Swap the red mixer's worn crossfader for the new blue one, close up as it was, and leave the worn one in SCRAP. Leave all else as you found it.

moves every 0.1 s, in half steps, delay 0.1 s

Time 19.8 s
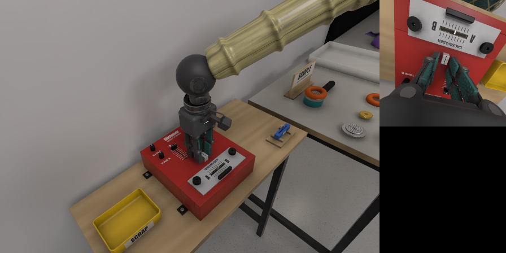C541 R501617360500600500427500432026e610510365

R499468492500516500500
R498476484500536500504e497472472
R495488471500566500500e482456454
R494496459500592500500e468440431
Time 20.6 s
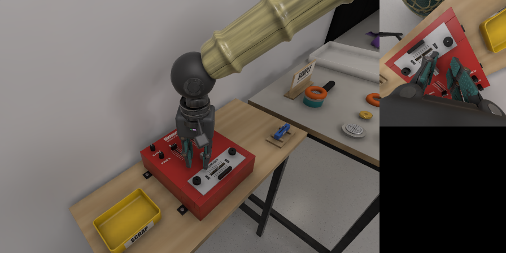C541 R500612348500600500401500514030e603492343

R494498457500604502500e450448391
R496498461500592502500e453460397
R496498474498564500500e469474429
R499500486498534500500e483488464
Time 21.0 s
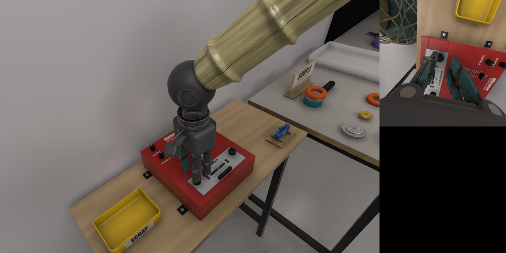C541 R498611338500600500444500583030e592480319

R500502496500514500500e495496487
hold
hold
hold
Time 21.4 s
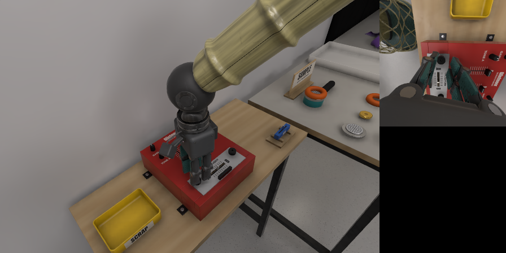C541 R499612337500600500453500588030e590478314

hold
R500506496
R503516492
R503524494
R502526498
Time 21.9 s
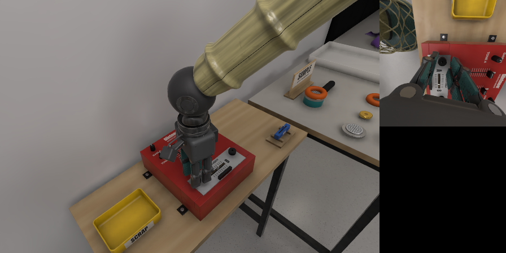C541 R499613336500600500453500588030e589478314

R500518500
R500508500500500500479
hold
hold
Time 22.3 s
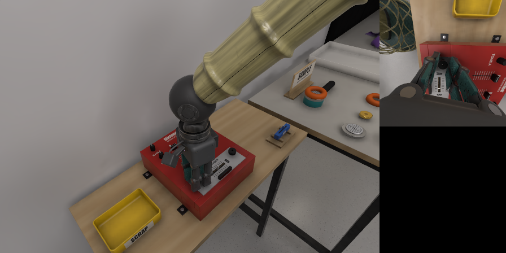C541 R499617336500600500453500588020e586479315

hold
R502500502500492500500
R502500500500452500500e524514548
R502500500500408498500
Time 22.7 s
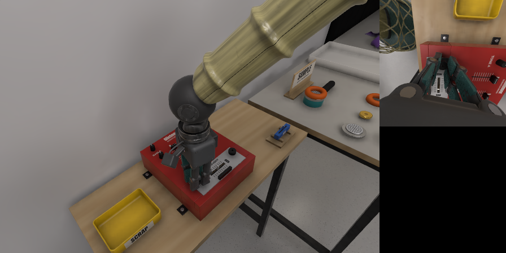C541 R499617336500600500447500585018e587479315

R502502500500388498500e547542603
R502502498498384498500
R502502498498384498500e542560608
R502502498498384498500
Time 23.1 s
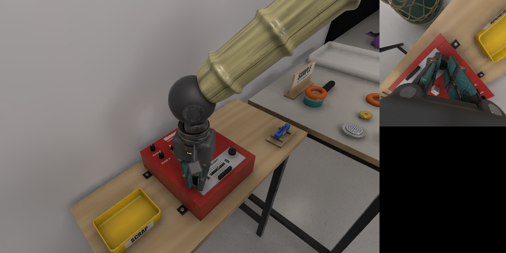C541 R499617336500600501402500519018e595487335

R502504498498384498500e533566598
R502504496498384498500
R502504496498384498500e522570584
R502504496498384498500
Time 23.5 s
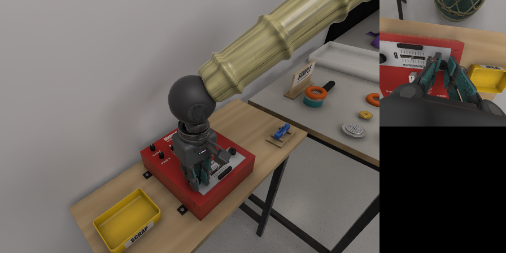C541 R499617336500600501416500446018e602500354

R500504496498384498500e513570572
R500504496498384498500
R500504496498386498500e507564559
R501504494498388498500
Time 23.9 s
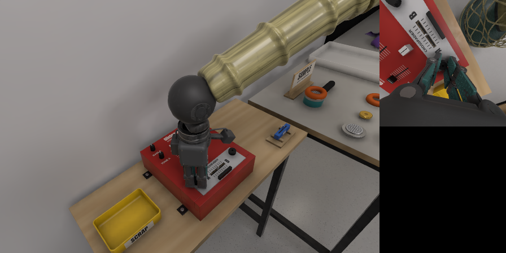C541 R499617337500600501487501401018e605514369

R501504494498390498500e503560549
R501506494498390498500
R501506494498390498500e500558540
R501506494498390498500
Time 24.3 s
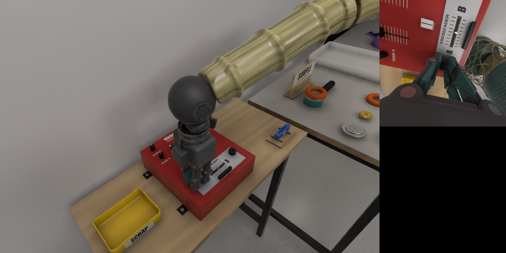C541 R499616337500600501572501430017e606525378

R501506494496390498500e497556536
R501506494496388498500
R501506492496390498500e495554530
R499506492498394498500e493550528
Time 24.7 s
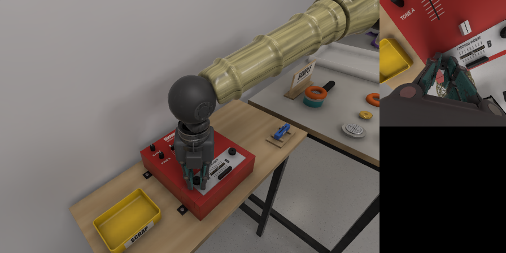C541 R499616337500600501600500505017e606536385

R499506492498394498500e494546526
R499506492498394498500e494548526
R499506492498406498500e494542522
R499506492496446500500
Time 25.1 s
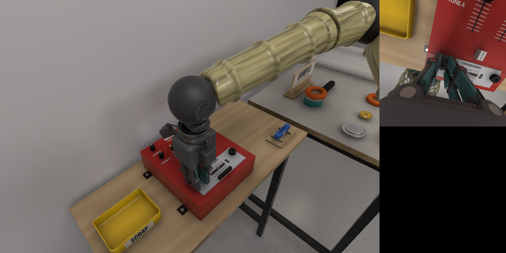C541 R499616337500600501567499574018e605546390

hold
hold
R498500498500500500500
hold
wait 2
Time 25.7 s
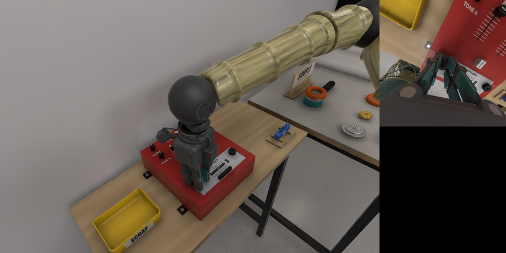C541 R499616337500600501556499583017e605548392

hold
R500500500
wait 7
R500500500500500500512
hold
hold
hold
hold
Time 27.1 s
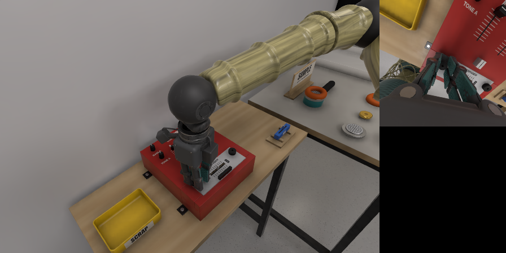C541 R499616337500600501556499583017e605548392

hold
hold
hold
R500500498498510500500
R498502496498546500500
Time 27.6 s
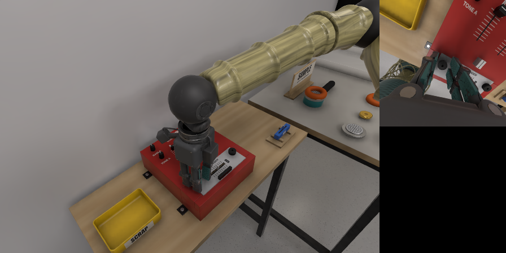C541 R499616337500600501556499583030e605548392

R499504494500584500500e499470486
R499502494500602500500
R500500498500606500500e504460480
R502498500500606500500
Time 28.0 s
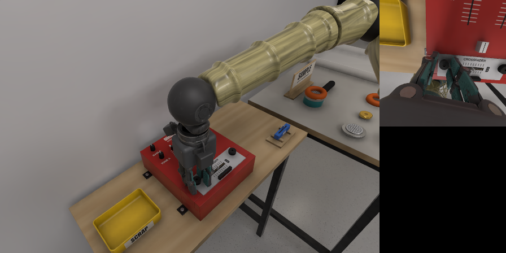C541 R499617336500600500586500552030e605543389

R500500500500606500500e504456476
R500500500500608500500
R500500500500608500500e501454472
R500498500502606500500
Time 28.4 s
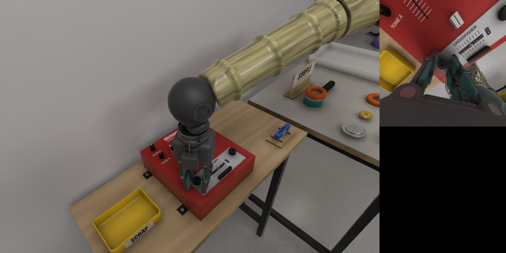C541 R499617336500600500593500464030e606533383

R500498500502606500500e499452468
R500498500500608500500
R500500500500610500500e498450462
R500498502500612500500
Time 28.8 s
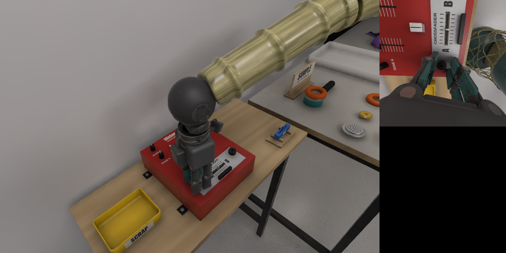C541 R499617336500600500538500407030e606522376

R500498500500612500500e495442449
R500498500502612500500e491442445
R500498500502614500500
R500498500500616502500e486436432
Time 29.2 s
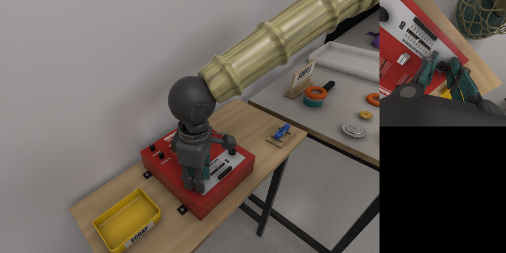C541 R499617336500600500456500410030e604510365

R500498500500618502500e482438430
R500500502500618500500e475438419
R500498500500618500500e470438411
R500496500502618500500e467440404
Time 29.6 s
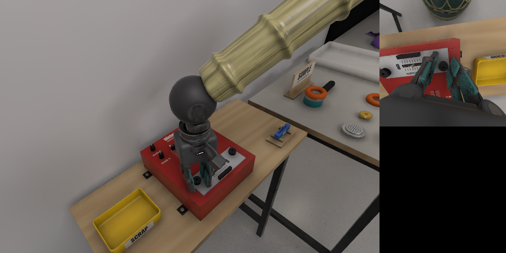C541 R499617336500600499402500478030e600496349

R500498500502616500500
R500498500500614502479e459450400
R500498500500578502500
R500498502500530500500
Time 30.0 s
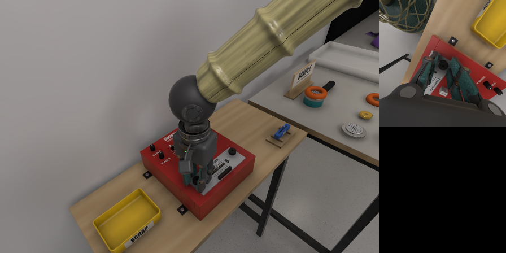C541 R499617336500600500415500553029e592483327

hold
R502500500500496500500
R502500500500458498500e520518540
R504500500500410498500
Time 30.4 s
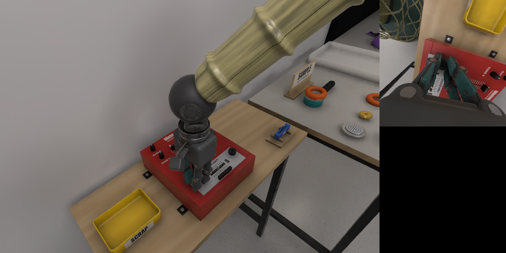C541 R499617336499600499431500572018e591482324

R504502500500384498500e544552605
R504502498500380498500
R502502498498380498500e538566606
R502502498498378498500
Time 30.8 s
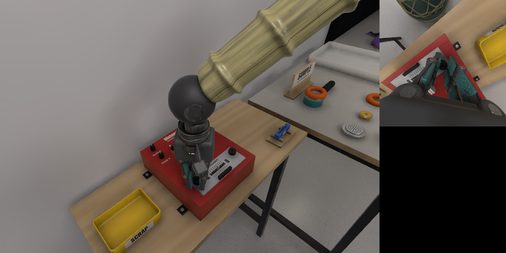C541 R499617336500600501400500505018e598491342

R504502498498378498500e527574593
R504502498498378498500
R504502498498380498500e519572576
R504502498498382498500e514572570
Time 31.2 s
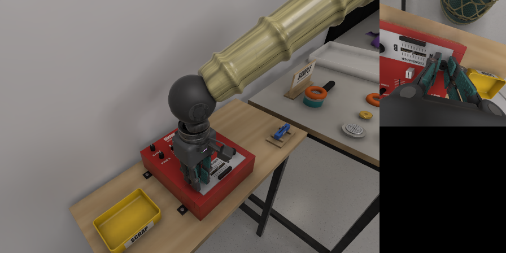C541 R499617336500600501426500433018e604505360

R504502496498384498500e510568563
R504502496498386498500
R504502496498386498500e507562549
R504502496500388498500e506564547
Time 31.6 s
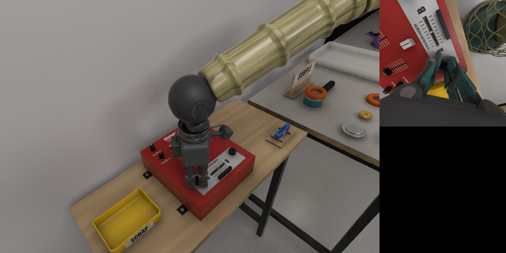C541 R499616337500600500514501401018e606518373

R504502496498388498500
R504502496498390498500e500554538
R504502496498390498500
R504500496498390498500e499554532
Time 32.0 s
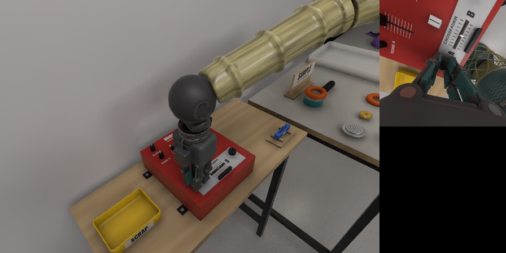C541 R499616337499600501582501443018e607530382

R504500496500390498500
R504500496498390498500e497550528
R504500496498390498500e497552528
R504500496498390498500
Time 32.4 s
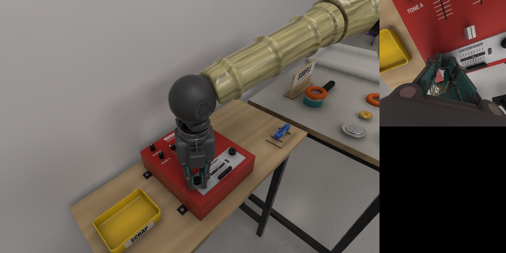C541 R499616337499600501598501520018e607540387

R504500496500390498500e496544522
R504500496500418498500
R504500496498462498500
hold
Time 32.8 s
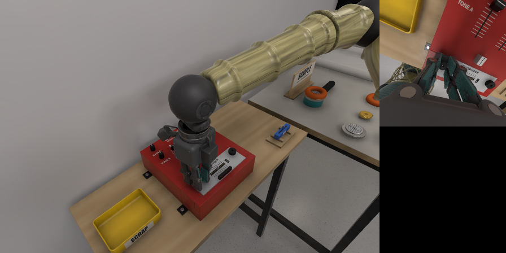C541 R499616337499600501559500580018e606548391

hold
R500500498500500500500
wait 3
R500500498500500500500
hold
hold
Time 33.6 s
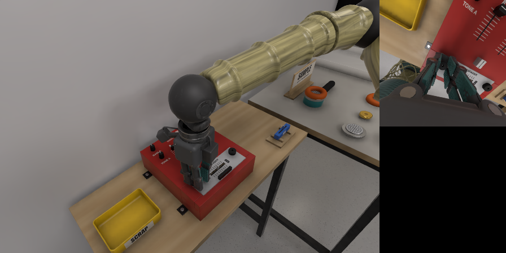C541 R499616337499600500557500582018e606548392

hold
R500500498500498500512
hold
hold
hold
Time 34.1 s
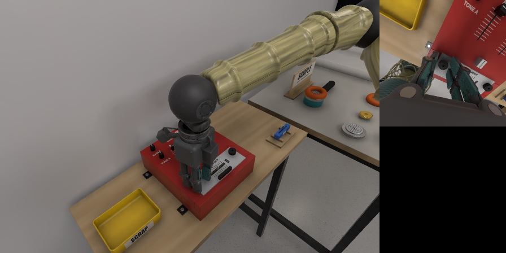C541 R499616337499600500557500582030e606549392

R500498502500502500500
R500500500500530500500
R502500498500572500500e503472486
R502500498500598500500
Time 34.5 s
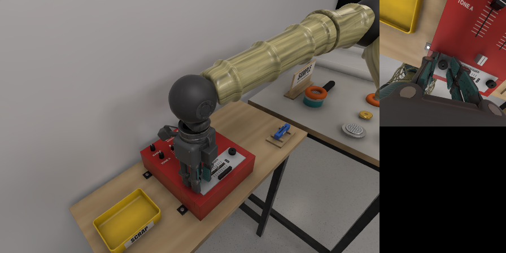C541 R499616337499600500570500572030e606547391

R502500498500606500500e504458478
R500498498500608500500
R500500500500608500500e502458476
R500500500500608500500
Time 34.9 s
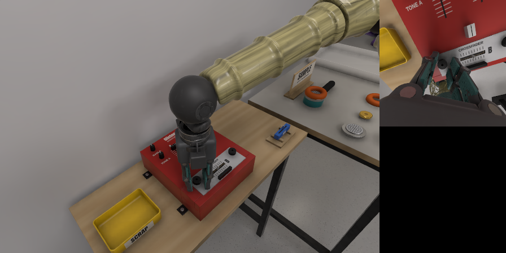C541 R499616336500600500600500500030e607538386

R500500500500608500500e501454472
R498498500500608500500
R500498500500606500500e499454468
R500498500502606500500
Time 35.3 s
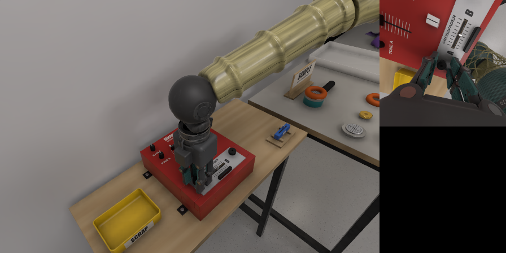C541 R499617336500600500568500427030e607528380

R500500500500608500500e496450461
R498500500500610500500e496450459
R500500500500612500500e492444453
R500498500502612500500e491440447
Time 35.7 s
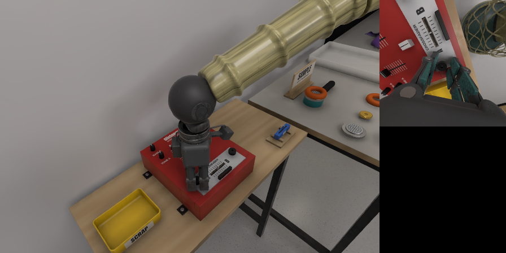C541 R499617336500600500493500400030e606517372

R498498500502614500500
R500500500500616502500e486438434
R500498500500618502500e484438430
R500498500500618500500e477438422
